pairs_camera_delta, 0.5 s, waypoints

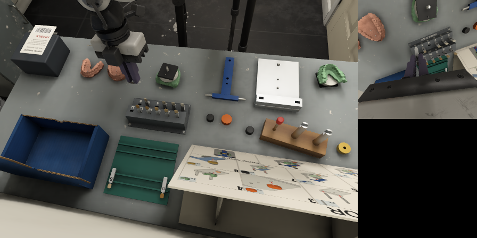R -116 -106 607, 14 58 80, 94 18 -30, 8. Base. Camera 609, -9 -42 -90

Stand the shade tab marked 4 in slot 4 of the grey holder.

position x=+30 y=+15 z=-4 rotation rx=-21.5 ry=-8.0 rz=+2.8 grip=-8 | base forward=-1 left=+0 turn_left=+0.0
